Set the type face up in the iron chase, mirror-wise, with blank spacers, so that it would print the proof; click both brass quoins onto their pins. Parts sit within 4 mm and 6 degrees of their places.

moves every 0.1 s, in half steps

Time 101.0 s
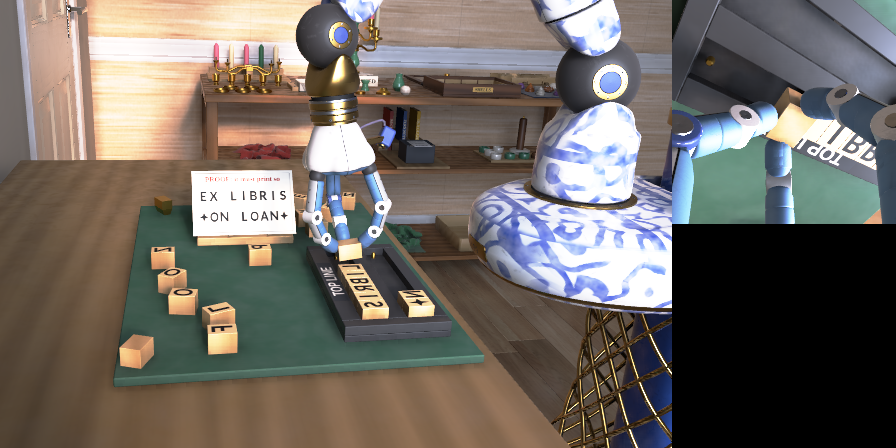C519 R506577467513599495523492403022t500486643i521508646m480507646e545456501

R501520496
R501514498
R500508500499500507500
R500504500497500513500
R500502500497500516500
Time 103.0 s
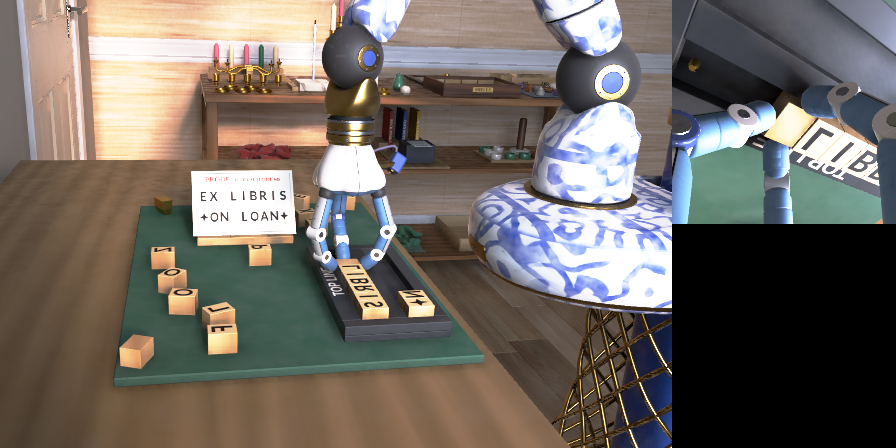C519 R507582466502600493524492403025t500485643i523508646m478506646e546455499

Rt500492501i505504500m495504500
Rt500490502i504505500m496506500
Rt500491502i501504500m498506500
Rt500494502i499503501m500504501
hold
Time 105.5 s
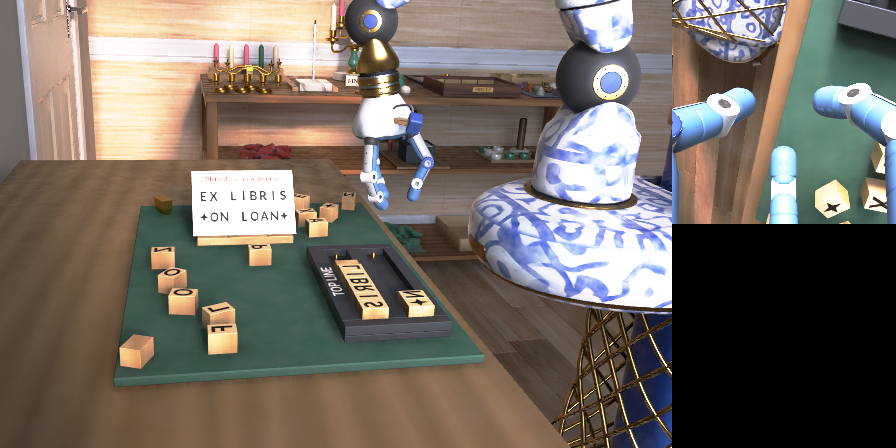C519 R523572509519598496403519517042t500471647i526514647m475514647e562447505

R455500549498580490500
R449500543495580490500
R439502540494578492500
R429504534492576493500
R418506522494570495500
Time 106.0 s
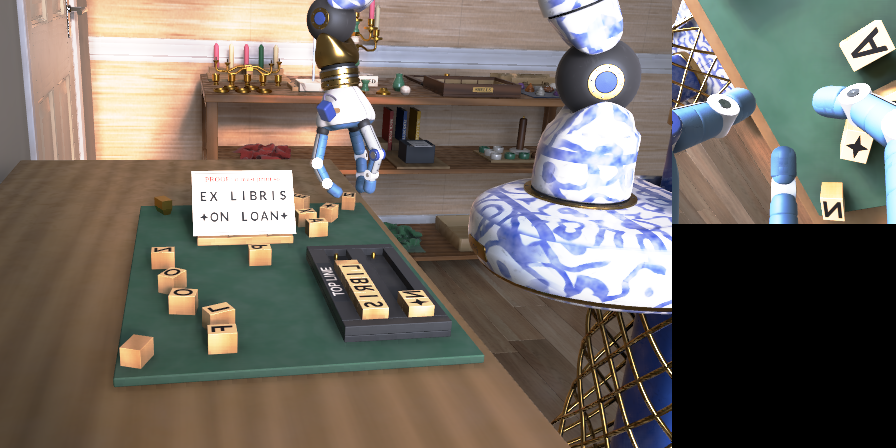C519 R509572519518596478440529575042t500471647i526514647m475514647e549453511

R416508509493560496500
R430508498496542499500
R451506495497524500500
R474502493499510502500
hold
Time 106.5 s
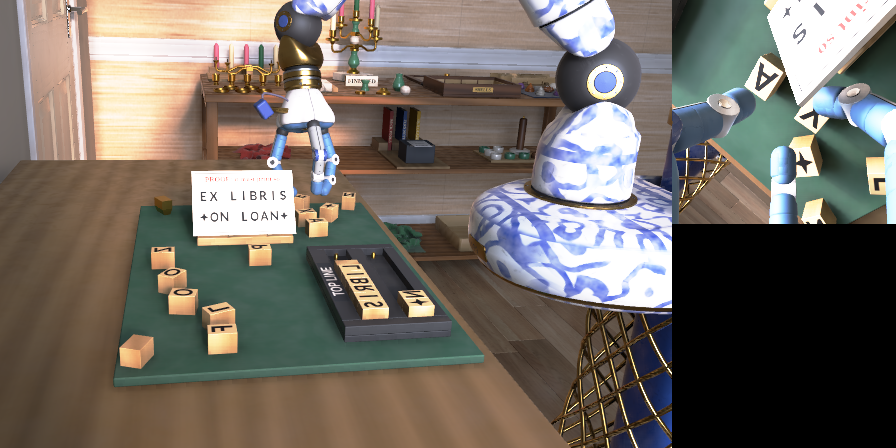C519 R493574520511594469469533589042t500471647i526514647m475514647e541460514

hold
hold
R502516501502500501500
R500532503
R500538503502500501500
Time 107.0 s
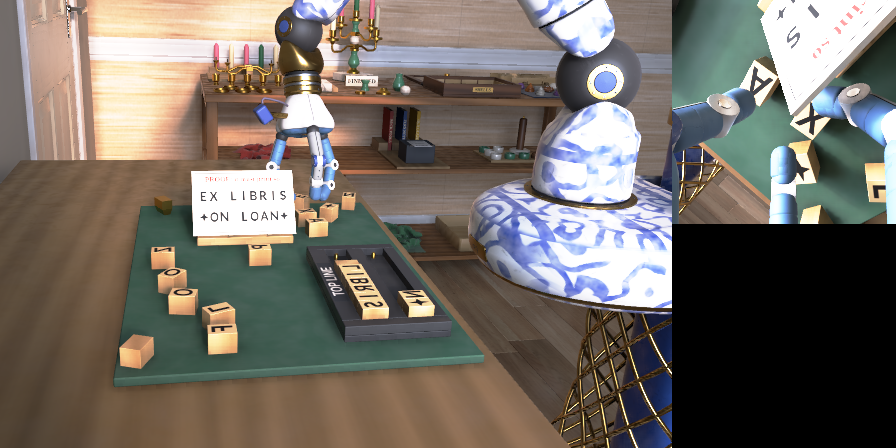C519 R493577520511595470469532590042t500471647i526514647m475514647e539461514

R499534502t500503500i497499500m503499500
R500522500t500509500i492496500m507496500
R500512500t500502499i497499499m502499499
Rt500505498i493496497m507496497
Rt500506497i490495495m510495496
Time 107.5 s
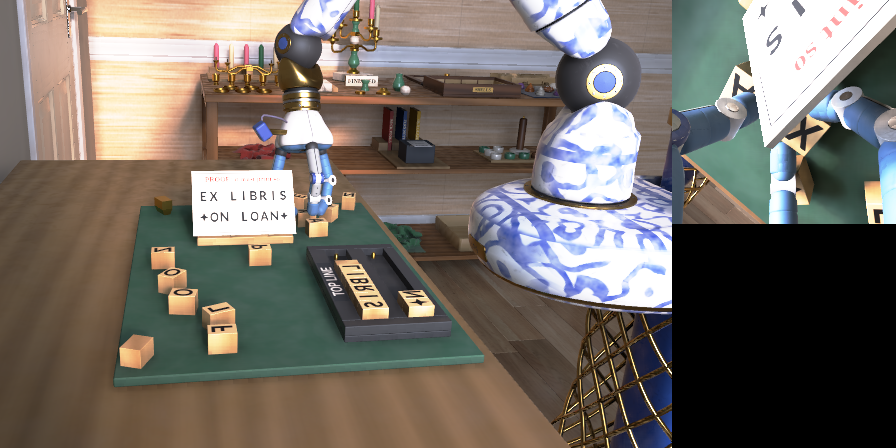C519 R493582520510595470469531590032t500477646i521512646m478512646e537463515

Rt500508498i489494496m511494496
hold
Rt500502499
hold
R500490500
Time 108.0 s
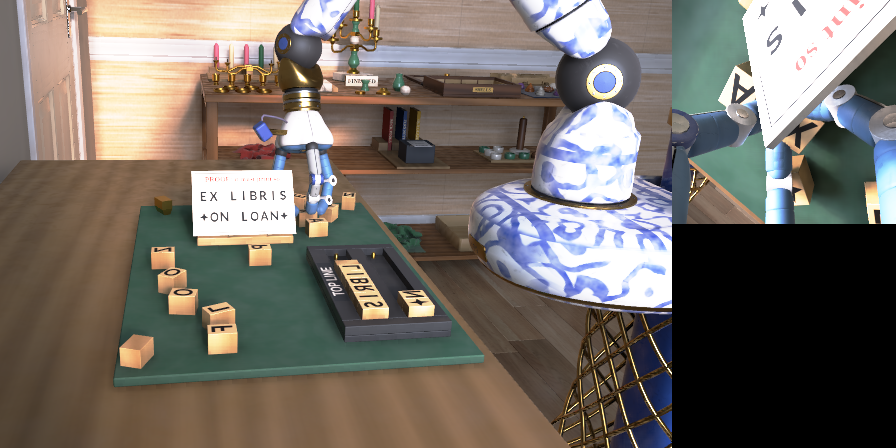C519 R493583520510595470469531590024t500484643i520507645m479508645e537463515

R502476501
R503460500
R501454498
R500466500
hold
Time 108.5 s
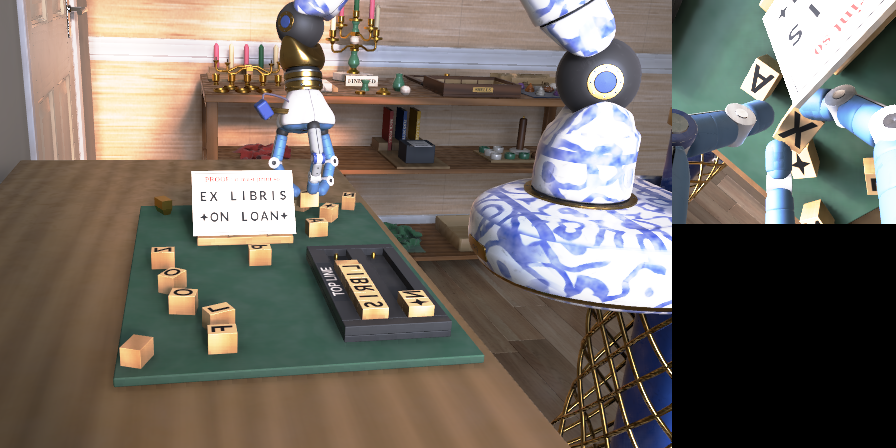C519 R493574520510595470469531590024t500484643i520507645m479508645e541459513

hold
hold
hold
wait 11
R521496503500490500500
R544494507500478500500
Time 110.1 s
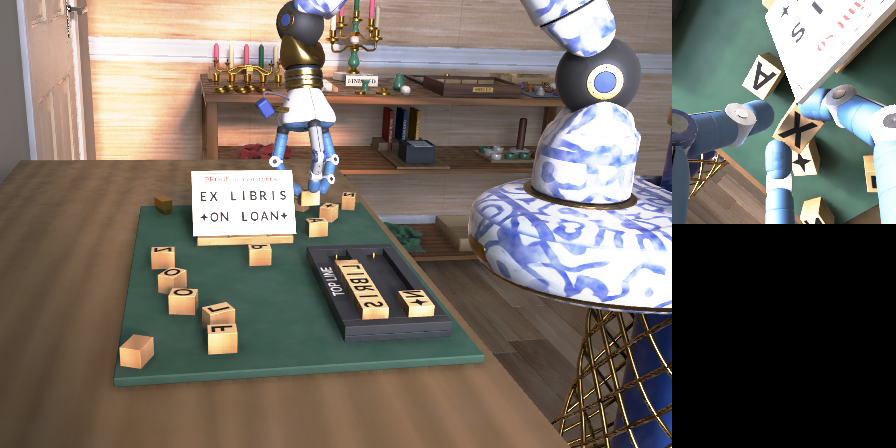C519 R495574520511595471467531589024t500484643i520507645m479508645e542459513

R570492505500462503500
R581492498500446503500
R579490488499434502500
R569492478499428502500
R557494470499426502500
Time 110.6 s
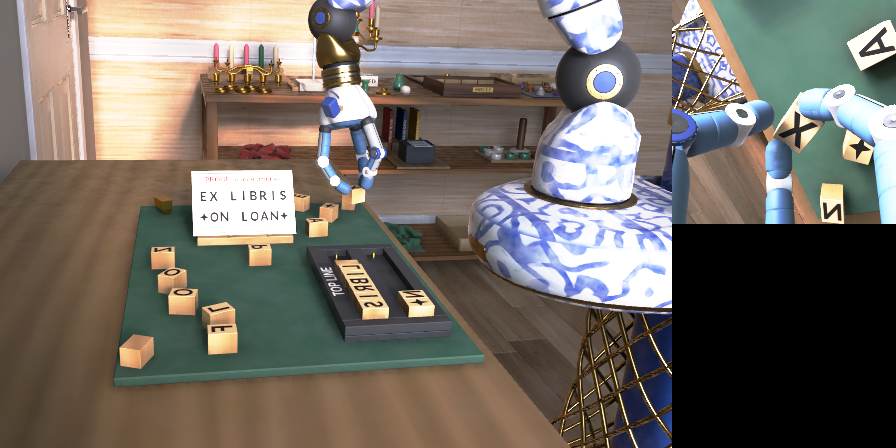C519 R514572519521595478428530563024t500484643i520507645m479508645e552452512

R550494466499424502500
R540496463497424500500
R534498461497426500500
R527498457497426500500
R524498454497426500500
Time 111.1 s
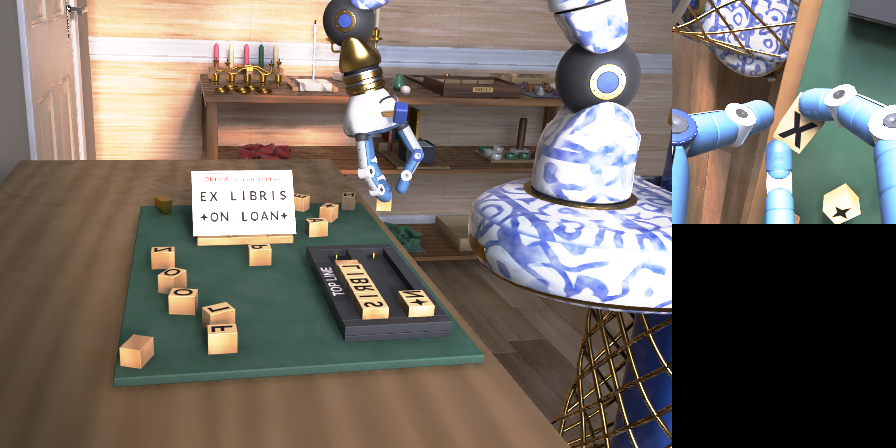C519 R524571509529595494405530503024t500484643i520507645m479508645e558449507

R518498452497426500500
R512498452497426500500
R508500451496426499500
R503502450496428499500
R498502448497426497500
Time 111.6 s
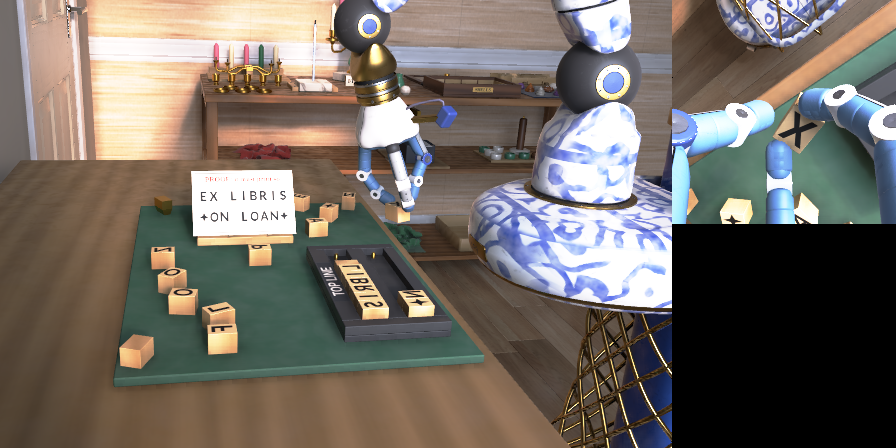C519 R527571497528595511424529442024t500484643i520507645m479508645e560448501

R490502447497426497500
R483502446497428497500
R476504445496426499500
R463504445496426499500
R452506445498428499500
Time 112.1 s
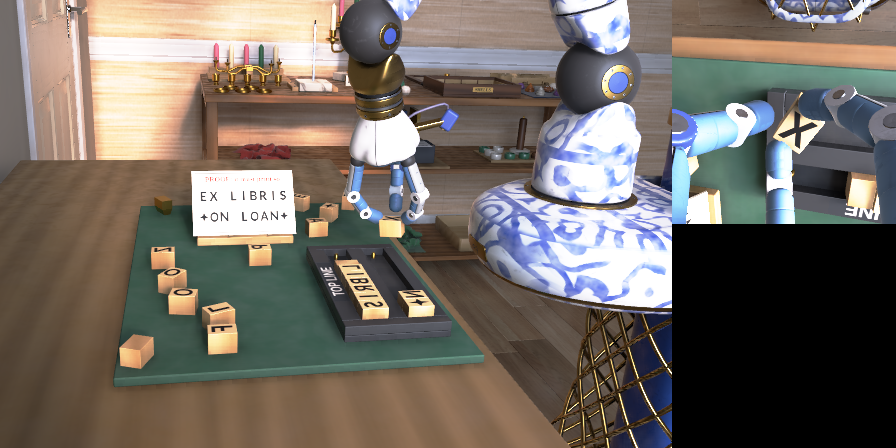C519 R521572483517595525479528406024t500484643i520507645m479508645e556450494

R440508451498436499500
R433508458498446499500
R441506470498462499500
R458504482500480500500
R477502493499492502500
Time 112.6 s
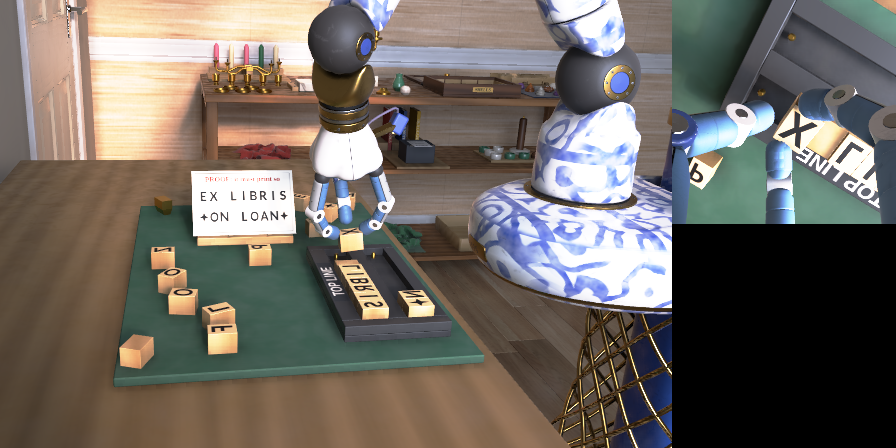C519 R506574474508595530519528406024t500484643i520507645m479508645e547456490

hold
hold
hold
hold
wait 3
R501512498497498500500
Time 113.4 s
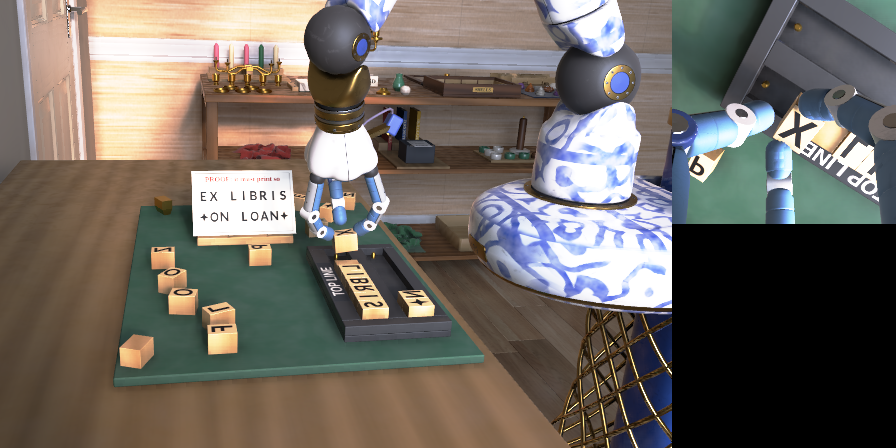C519 R505574474507595529520527406024t500484643i520507645m479508645e547456490

R501522496496498499500
R500524497496498499500
R498518499
R500510500498500509500
R500504500498500514500
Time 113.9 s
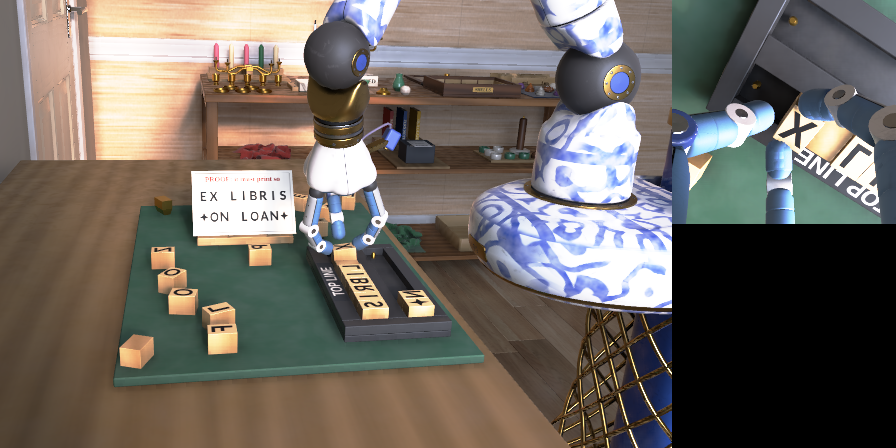C519 R505579473505596527521525406024t500484643i520507645m479508645e545458489

R503502500497500516500
R504504501495500515500
R504504501497500510500i490499496
R504506498
R501508496
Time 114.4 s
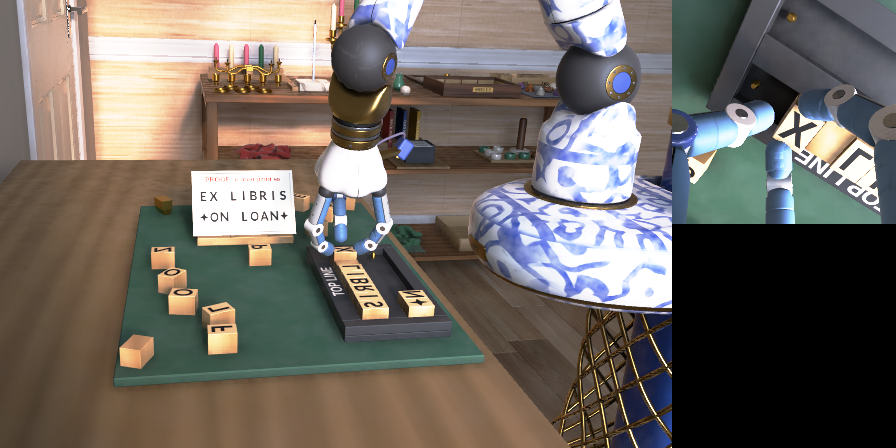C519 R505580473495597524518525405023t500484643i520507645m479508645e548455489

R502508494
hold
R501502498
hold
hold
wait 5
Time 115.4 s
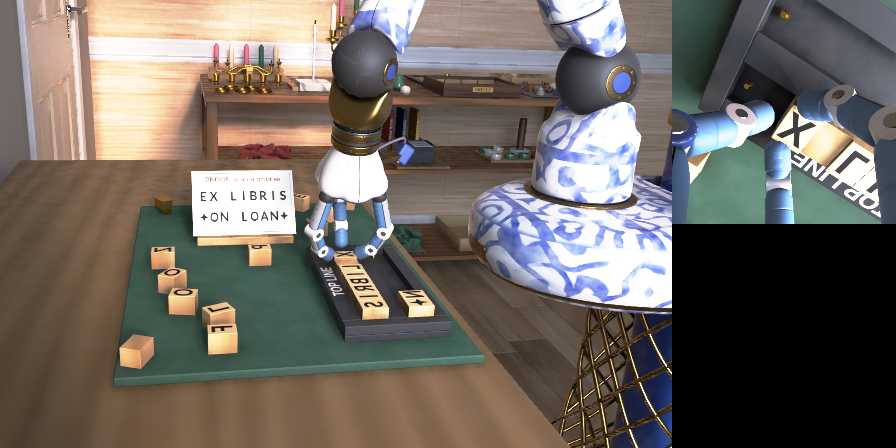C519 R506581472495597524518525405023t500484643i520507645m479507645e548456488

hold
hold
Ri491499497
Rt500497501i495501499m506500498
Rt500491503i501505501m500504500
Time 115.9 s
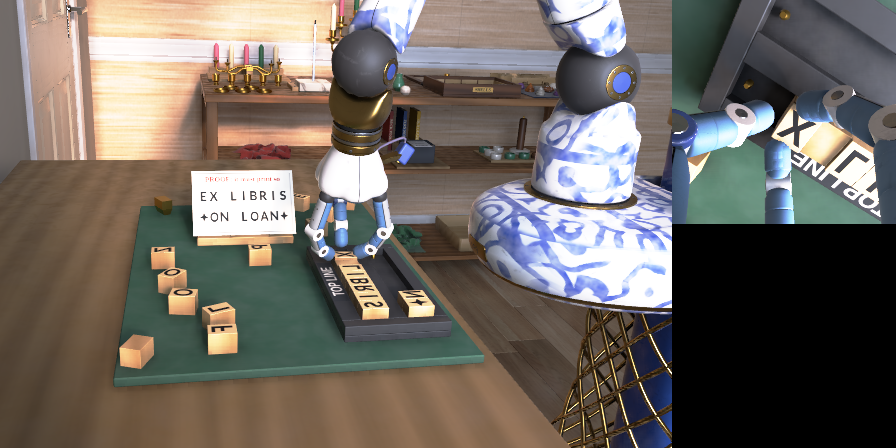C519 R506581472495597524518525405023t500484643i519506644m479507645e548456488

Rt500488503i506507502m496506501
Rt500490502i506508502m495507501
Ri505507502m496507501
R500498500i502503501m498503501
R500494500m500501500
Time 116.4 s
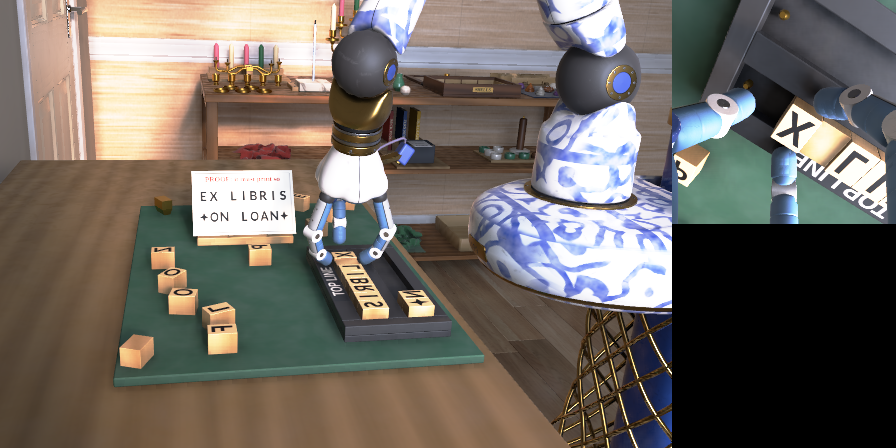C519 R506581472495597524518525405043t500471646i526515647m474515647e548456488

R500488500
R500476500
R502468504500504500500t500498500i501500499m499501500
R516472524500522500500
R530482547497546500500i501500500
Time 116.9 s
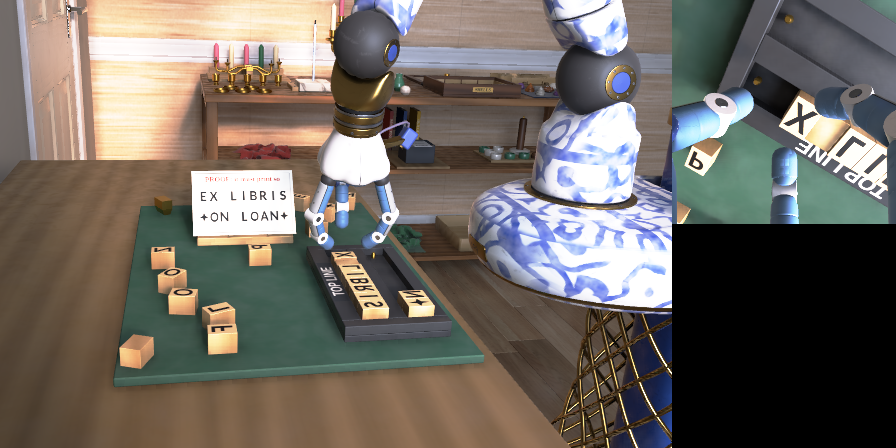C519 R507575474497597525513525404045t500470646i526515646m474515646e552453490

R533490563496566499500m499500500
R528492566496576499500
R519492564496582502500
R512494560496580502500
R507496559496582502500
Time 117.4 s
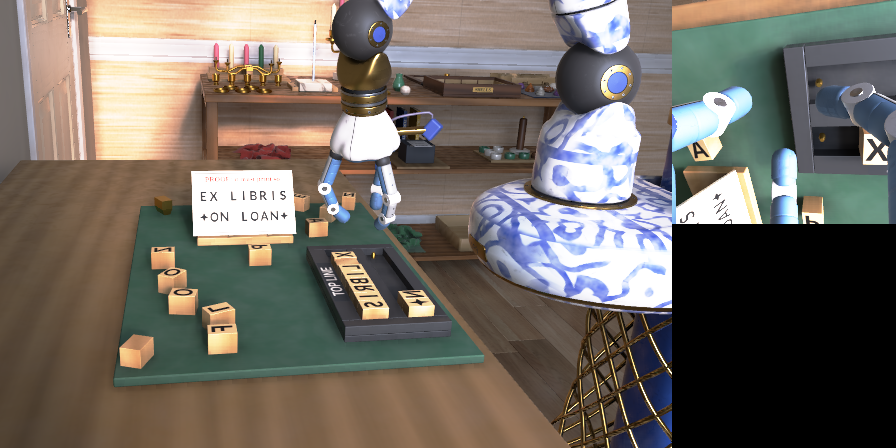C519 R514573490510598518450520416046t500469646i527515647m473516646e557449497

R503496558496582502500
R501496554497580503500
R498496554497580503500
R495498551499582504500
R493498552500582506500
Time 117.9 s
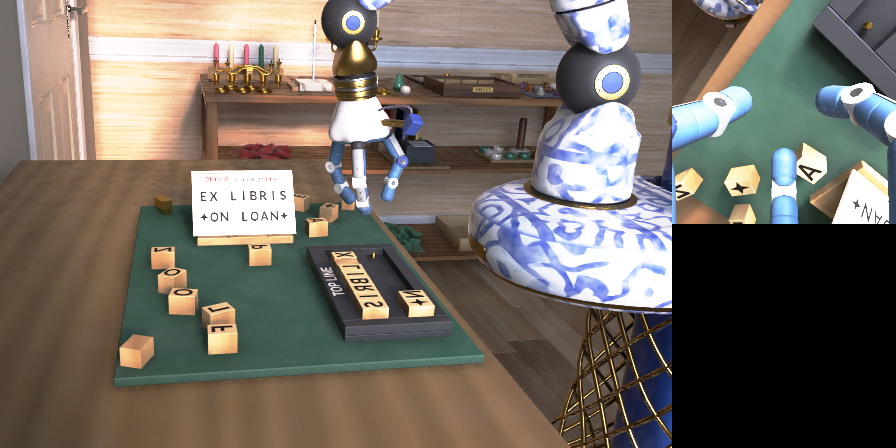C519 R514572504515599504405516472046t500469646i527515647m473516646e558449503

R491498550500582506500
R489498549500580506500
R485500548500580506500
R484500547503580505500
R481500547503582505500
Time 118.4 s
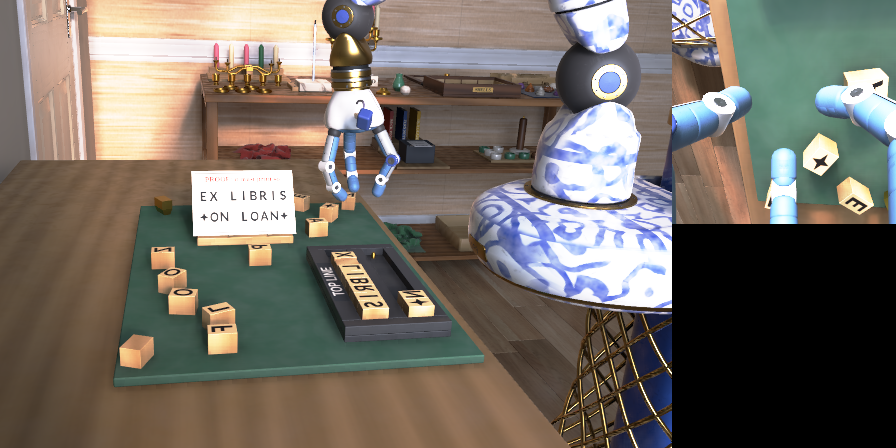C519 R511572516510599496411511543046t500469646i527515647m473516646e558449507

R481500547503580505500
R478502547505582504500
R475502544506580502500
R468502544506582502500
R465504544506582502500
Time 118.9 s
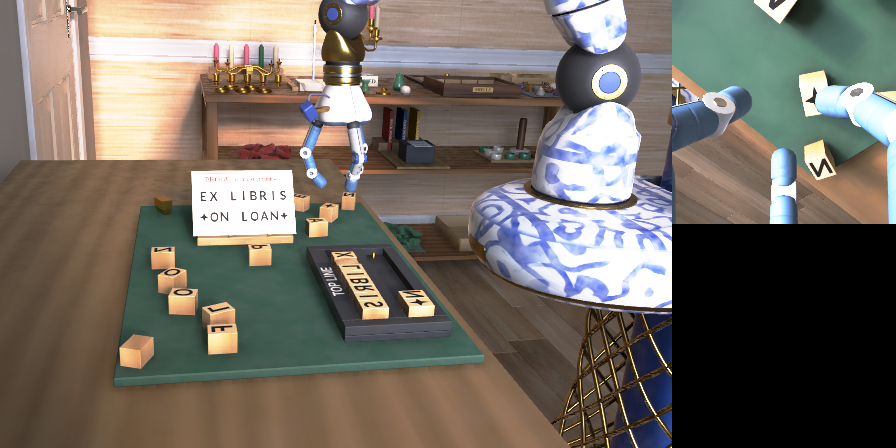C519 R504572528503600495463506593046t500469646i527515647m473516646e554451508

R459506544506580502500
R453506542507578501500
R449506538506574500500
R449506532506564500500
R454506526503546500500
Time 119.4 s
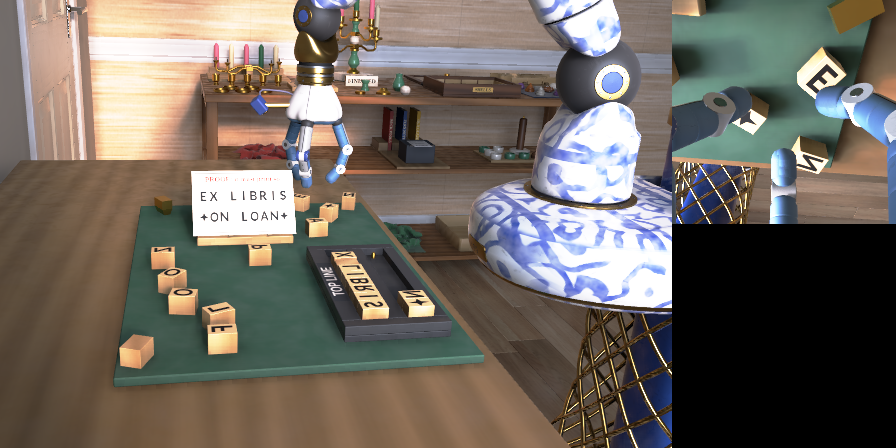C519 R492574539500600499530501596046t500469646i527515647m473516646e543457506

R463506516503530500500
R481504507502516501500
hold
hold
hold
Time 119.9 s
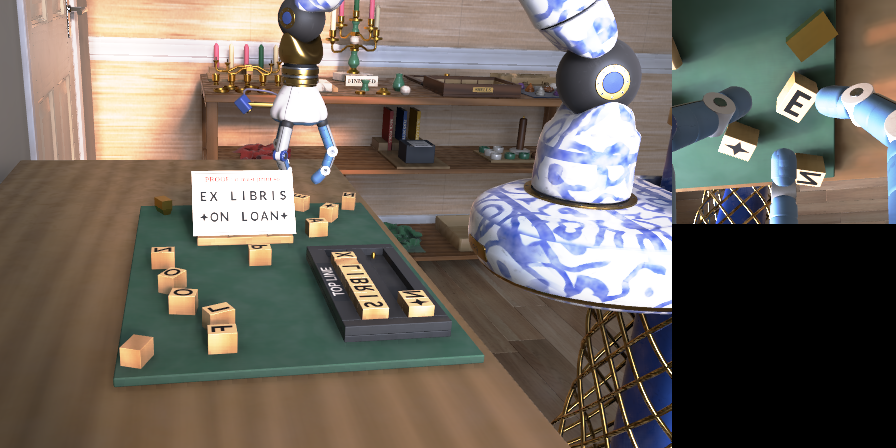C519 R487575541500600500543500590046t500469646i527515647m473516646e539460506

R500516500501498498500
R500532500503500500500
R499538502503500500500
R500532500t500502500i497499500m502499500
R500522500t500508500i492496500m507496500
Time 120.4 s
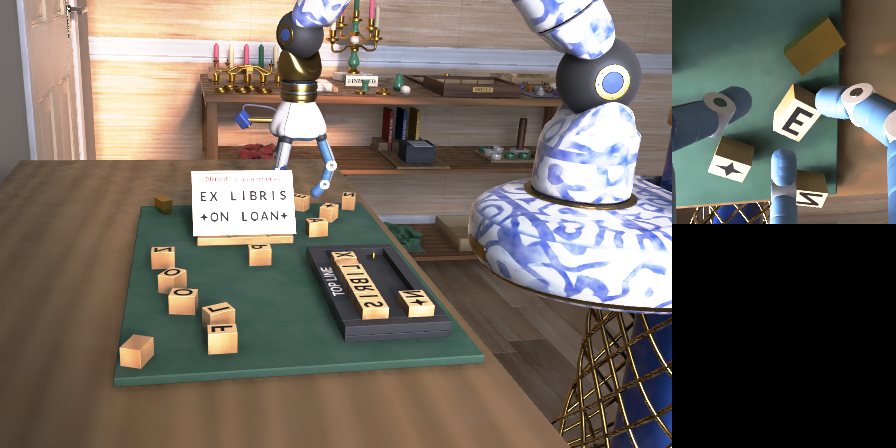C519 R487582541500600501543499590045t500469646i526515647m473515646e536463506

R501512498t500511500i489494500m510494500
Rt500504500i498499499m503499500
Rt500502499i495497498m505497498
R500500500t500503497i491495495m509496495
Rt500506497i489494495m511495495
